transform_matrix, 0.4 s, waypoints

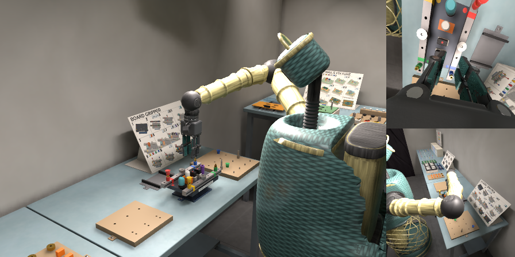R 586 -118 154, 0 1 -100, 100 -4 0, 30. Base. Camera -264 1153 783, 52 -79 -32, -83 -55 0
matrix: 0.037 0.999 0.002 0.586 0.999 -0.037 0.009 -0.118 0.010 0.002 -1.000 0.154; gripper: 0.030
base: 0.000 0.000 0.000

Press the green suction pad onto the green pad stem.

matrix: 0.036 0.999 -0.002 0.556 0.999 -0.036 0.002 -0.263 0.002 -0.002 -1.000 0.140
